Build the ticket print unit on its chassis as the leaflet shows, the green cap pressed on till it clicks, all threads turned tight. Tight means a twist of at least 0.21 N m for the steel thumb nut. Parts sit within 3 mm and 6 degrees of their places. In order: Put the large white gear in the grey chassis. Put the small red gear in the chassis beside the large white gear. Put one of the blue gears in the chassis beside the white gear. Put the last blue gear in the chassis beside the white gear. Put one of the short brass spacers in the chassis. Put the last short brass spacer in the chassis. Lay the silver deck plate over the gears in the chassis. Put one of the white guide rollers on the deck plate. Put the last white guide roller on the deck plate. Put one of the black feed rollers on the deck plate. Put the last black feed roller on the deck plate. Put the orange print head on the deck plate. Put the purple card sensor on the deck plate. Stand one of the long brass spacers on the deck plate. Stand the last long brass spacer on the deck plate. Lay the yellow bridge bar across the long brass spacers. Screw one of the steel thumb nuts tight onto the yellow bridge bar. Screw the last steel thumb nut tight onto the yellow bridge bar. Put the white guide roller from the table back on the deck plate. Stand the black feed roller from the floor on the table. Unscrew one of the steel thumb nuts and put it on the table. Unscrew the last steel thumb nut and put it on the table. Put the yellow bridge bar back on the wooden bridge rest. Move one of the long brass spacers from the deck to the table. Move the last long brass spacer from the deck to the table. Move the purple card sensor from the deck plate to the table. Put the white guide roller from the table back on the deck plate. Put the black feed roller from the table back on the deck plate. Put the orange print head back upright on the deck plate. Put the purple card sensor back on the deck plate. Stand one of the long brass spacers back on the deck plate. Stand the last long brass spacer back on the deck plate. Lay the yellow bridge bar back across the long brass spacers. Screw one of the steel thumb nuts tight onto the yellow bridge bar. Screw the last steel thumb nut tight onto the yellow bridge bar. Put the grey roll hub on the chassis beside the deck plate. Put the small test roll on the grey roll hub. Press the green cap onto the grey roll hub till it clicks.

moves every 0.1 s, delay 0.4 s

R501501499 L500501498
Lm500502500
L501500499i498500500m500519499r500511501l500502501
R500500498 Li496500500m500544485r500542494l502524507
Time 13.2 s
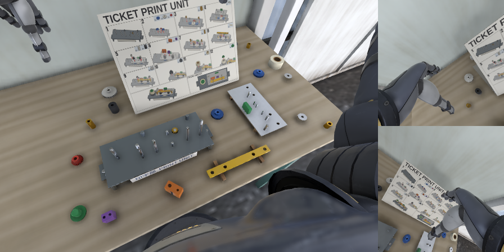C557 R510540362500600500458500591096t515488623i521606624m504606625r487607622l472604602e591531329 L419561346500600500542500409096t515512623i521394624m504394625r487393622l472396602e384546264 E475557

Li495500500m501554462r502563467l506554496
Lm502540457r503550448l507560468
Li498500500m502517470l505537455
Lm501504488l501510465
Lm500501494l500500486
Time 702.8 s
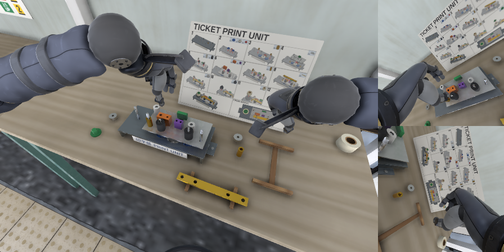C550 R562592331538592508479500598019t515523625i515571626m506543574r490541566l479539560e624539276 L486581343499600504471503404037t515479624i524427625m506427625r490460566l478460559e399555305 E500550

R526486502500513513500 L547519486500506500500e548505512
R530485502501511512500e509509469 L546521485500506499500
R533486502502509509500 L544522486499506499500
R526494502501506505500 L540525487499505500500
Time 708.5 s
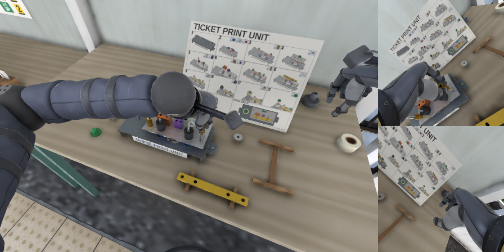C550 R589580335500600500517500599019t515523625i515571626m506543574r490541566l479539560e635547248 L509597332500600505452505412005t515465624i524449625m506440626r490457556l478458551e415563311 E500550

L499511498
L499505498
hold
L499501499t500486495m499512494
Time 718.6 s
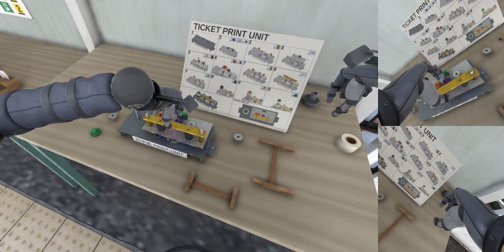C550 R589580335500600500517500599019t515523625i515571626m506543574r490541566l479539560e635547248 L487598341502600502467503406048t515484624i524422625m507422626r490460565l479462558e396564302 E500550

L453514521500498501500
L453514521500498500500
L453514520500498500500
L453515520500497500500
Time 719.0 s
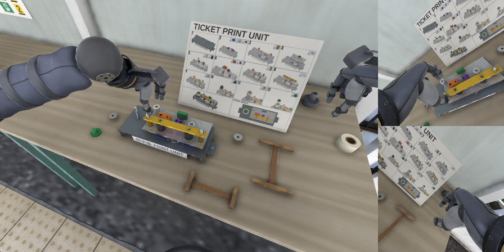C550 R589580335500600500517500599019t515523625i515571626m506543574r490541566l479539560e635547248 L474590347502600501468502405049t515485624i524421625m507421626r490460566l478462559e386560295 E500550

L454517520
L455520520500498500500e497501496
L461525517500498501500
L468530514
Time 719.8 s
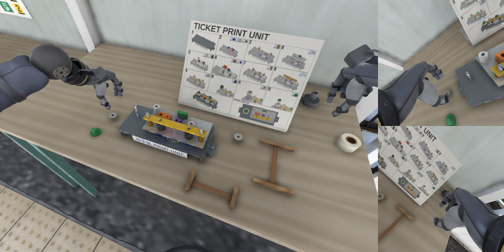C550 R590580335500600500517500598019t515523625i515571626m506543574r490541566l479539560e635547248 L436602365501600500474500403049t515485624i524421625m507421626r490460566l479461559e373562279 E500550

L499511499
hold
hold
hold
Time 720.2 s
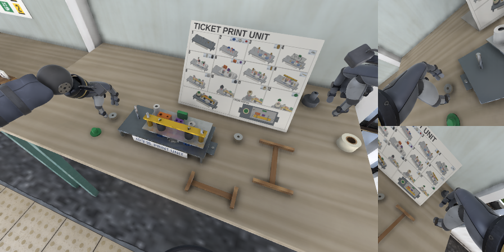C550 R590580335500600500517500599019t515523625i515571626m506543574r490541566l479539560e635546248 L427618369500600500475500403049t515485624i524421625m507421626r490460566l479461559e373567277 E500550

L498506498t500496500i500504500m500505500
L498512498t500495500i500505500
L498515498t500495500i500505500m500505500
L499513498t500496500i500505500m500506500
Lt500496500i500505500m500505500
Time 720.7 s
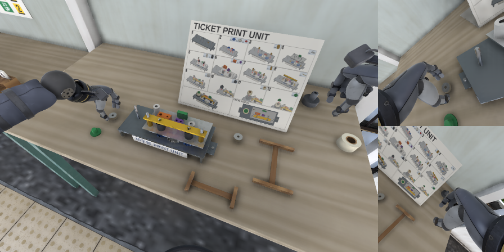C550 R589580335500600500517500599019t515523625i515571626m506543574r490541566l479539560e635546248 L427621369500600500475500403049t515485624i524421625m507421626r490460566l479461559e373568277 E500550

L499503499t500496500i500505500m500506500
L499501499t500496500i500505500m500506500
Lt500495500i500505500m500506500
Lt499495500i500505500m500506500
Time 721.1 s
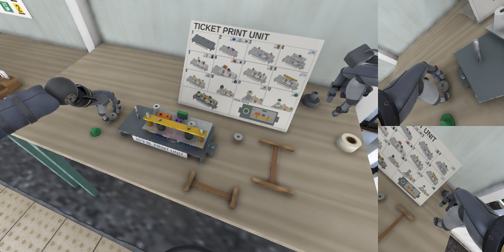C550 R589580335500600500517500599019t515523625i515571626m506543574r490541566l479539560e635546248 L426626369500600500475500403037t515480625i524427625m507428626r490460566l479461559e373570277 E500550

Lt499500500i500505500m500501500
Lt500497499i500501500m500502499
Lt501490498i499502499m499505498r500500499l500500499
Lt502483496i499505498m499508497r500500497l500500497
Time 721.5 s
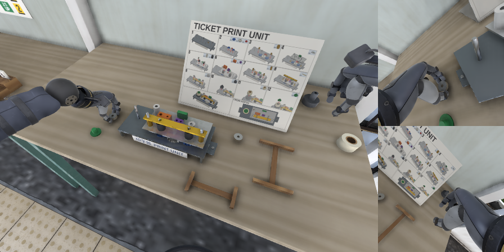C550 R589580335500600500517500599019t515523625i515571626m506543574r490541566l479539560e635546248 L426626369500600500475500403026t516475625i524434625m507435626r490460566l479461559e373570277 E500550

Lt501486496m500507497
L499499499t501487497m500508497r500500497l501500497
L499490499i499506498r500500497
L501478498500499500500l501499498
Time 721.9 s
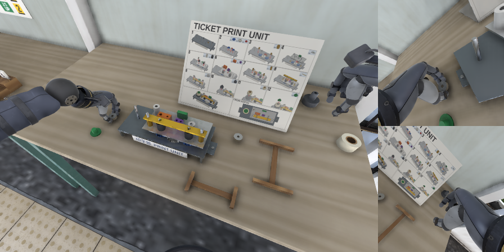C550 R589580335500600500517500599019t515523625i515571626m506543574r490541566l479539560e635546248 L426626369500600500475500403024t515475625i524436626m506436626r490460566l479461559e373570277 E500550

L507465495500497500500r500500497l500500498
L514457491500495500500e506487513
L524457486500492500500t501484496i499506499r500499497l500500498e509487517
L533462482500489500500t502483495i499507498m500509496l500499498e514489523
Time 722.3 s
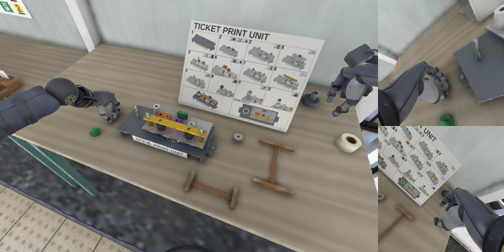C550 R589580335500600500517500599019t515523625i515571626m506543574r490541566l479539560e635546248 L426625369500600500475500403023t515474624i524436625m506436626r490460562l479461555e373569277 E500550

L540469479500488500500t502481495i499508498r500499498
L543473477500488500500r500499499l500499499
L545476476499488500500t501482495l500499499
L545479476499488500500r500499499l500499499
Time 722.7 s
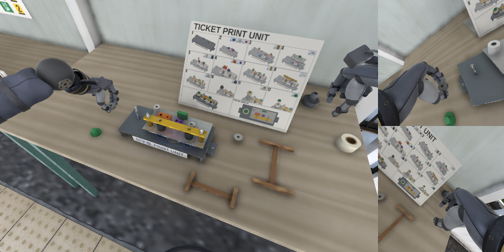C550 R589580335500600500517500599019t515523625i515571626m506543574r490541566l479539560e635547248 L433608366500600500483500401023t515474624i523436625m506437626r490460559l479460553e373565278 E500550

L542487478500491500500
L536496480500494500500e533496530
L523508486r499499499
L510514493
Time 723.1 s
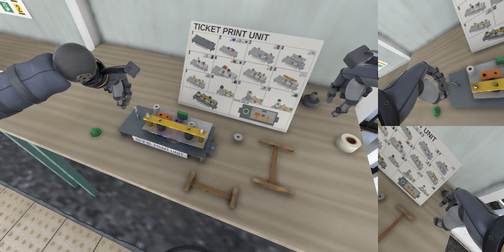C550 R589580335500600500517500599019t515523625i515571626m506543574r490541566l479539560e635547248 L451596357500600500501500400022t516473624i524436625m507436626r490459557l478459551e380562288 E500550

L502512497
L499505498500500499500
hold
hold
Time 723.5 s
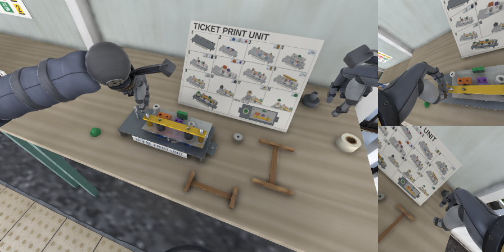C550 R589580335500600500517500599019t515523625i515571626m506543574r490541566l479539560e635546248 L466592349500600501510501401022t516473624i524436625m507436626r490458556l478458551e390561298 E500550

L497504500
L496507500501499499500
L496508500
L498507499
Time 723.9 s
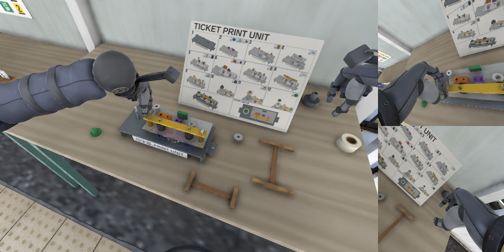C550 R589580335500600500517500599019t515523625i515571626m506543574r490541566l479539560e635546248 L468596349500600500511500401022t516473624i524436625m507436626r490457556l478458551e391562298 E500550

L499508499
L500509499500502500500
L499506499500515500500
L499502499500528500500
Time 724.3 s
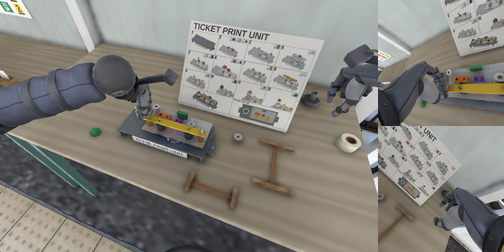C550 R589580335500600500517500599019t515523625i515571626m506543574r490541566l479539560e635546248 L467598349501600501511501401022t516473624i524436625m507436626r490457556l478458551e390563298 E500550

L499501499501534500500
L499501499501533500500
L499500499500521499500e497495498
L499500499500508499500
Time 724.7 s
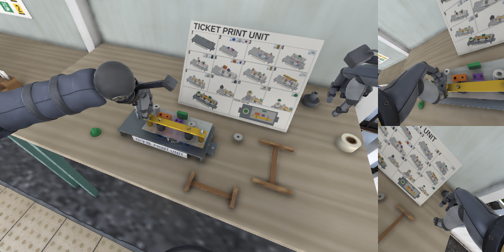C550 R589580335500600500517500599019t515523625i515571626m506543574r490541566l479539560e635546248 L467601349501600501508501400022t515473624i524437625m507436625r490457556l478458551e388565296 E500550

hold
hold
L497501508500500501500t501486497i499506498m499507498
L495500516499500501500t500495499i500502499m500502499
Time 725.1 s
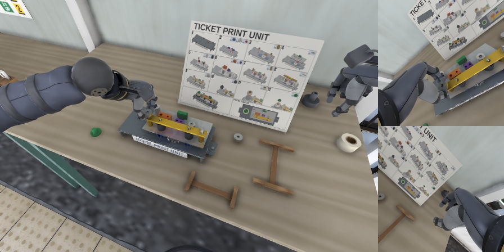C550 R589580335500600500517500599019t515523625i515571626m506543574r490541566l479539560e635547248 L467601349501600501461501408022t516473624i524437625m507437625r490457556l478458551e382564290 E500550

L496500521t499499499i500498500m500497500
L501501522t499497499i500495501m501493501
L508502517t502496499i500494501m500494501
L514501509t504497499i500495500m500495500
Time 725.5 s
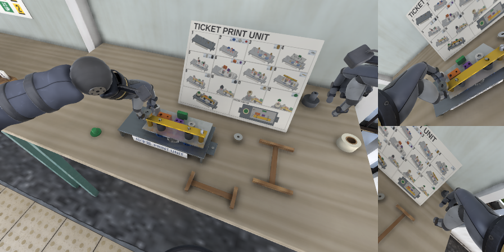C550 R590580335500600500517500599019t515523625i515571626m506543574r490541566l479539560e635547248 L467601349501600501460501408022t516474624i524437625m507437625r490457556l478458551e382563290 E500550

L517500500t505500500i500493500m500492500r500500503l500501504
L517500492t508501500m500494500r500501503l500501503
L514501485t510504501r500502507l501502505
L508501480t511508501r500501503l500500503
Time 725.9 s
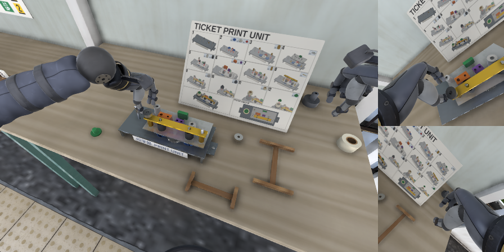C550 R590580335500600500517500599019t515523625i515571626m506543574r490541566l479539560e636546247 L467601358500600500460500408032t511481625i524434625m507434625r490457556l478458551e385563293 E500550

L498503480t507511502r500500502l500499503
L489502483t503510502r500500502l500500502
L485502490t498504501
L483501497t496498500r500500502
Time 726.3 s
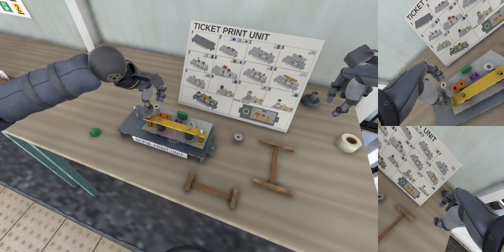C550 R590580335500600500517500599019t515523625i515571626m506543574r490541566l479539560e635546247 L473600357501600500459500409030t513472623i524428625m507427625r490459560l478460554e389563296 E500550

L485501504t495496499r500500502l501500501
L488500509t496495499r500500502l501500501
L492501514
L499501517t496492499l500501501
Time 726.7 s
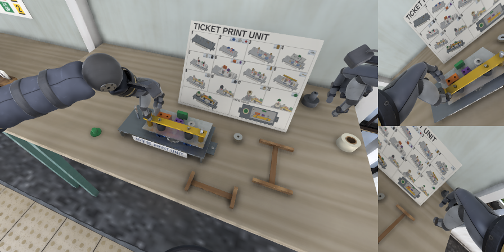C550 R589580335500600500517500599019t515523625i515571626m506543574r490541566l479539560e635547248 L471601351500600500460500408042t520484625i524427625m507427625r490459563l478460558e385564293 E500550

L507501515t498490499
L514500510t501489499
L517500501t505490500l501500500e519498517
L518500493t507493500
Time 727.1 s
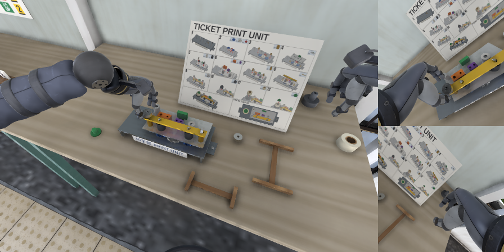C550 R589580335500600500517500599019t515523625i515571626m506543574r490541566l479539560e635547248 L466601354500600500460500408044t515486625i524427625m507427625r490459565l479460559e383564292 E500550

L513501486t508499501
L507502482t508504501
L498502482t506508502
L491503484t503510502
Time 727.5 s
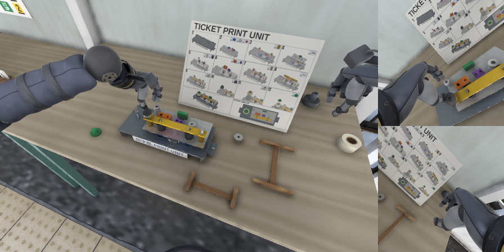C550 R590580335500600500517500599019t515523625i515571626m506543574r490541566l479539560e636546247 L470601359500600500460500408033t509475623i524427625m507427625r490459565l478461559e387564295 E500550

L485502490t499510501
L482501496t497509501
L483501504t494506500
L486501510t493502500
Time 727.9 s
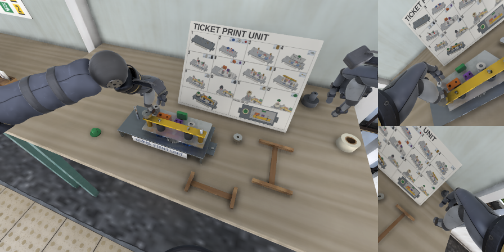C550 R589580335500600500517500599019t515523625i515571626m506543574r490541566l479539560e635547248 L473601353500600500460500408029t519471623i524427625m507427625r490459565l479461559e387564295 E500550

L493501514
L501501515t496496499
L508501512t499494499
L513500508t501491499
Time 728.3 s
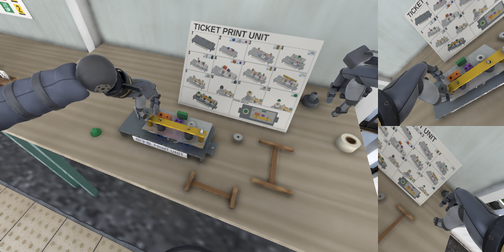C550 R589580335500600500517500599019t515523625i515571626m506543574r490541566l479539560e635547248 L467601352500600500460500408042t519484625i524427625m507427625r490459565l479461559e383564291 E500550

L516500501t505490500
L518500494t509491500
L515501486t512494501
L510501481t513501501e507497507
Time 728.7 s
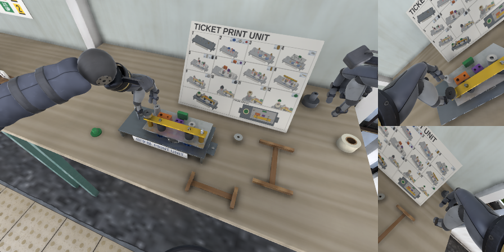C550 R589580335500600500517500599019t515523625i515571626m506543574r490541566l479539560e636547248 L467602358500600500460500408045t510487624i524427625m507427625r490459565l479461559e385564293 E500550

L499502480t509506502e502498502
L490502483t505509502
L484502489t499507501
L483501497t497506500
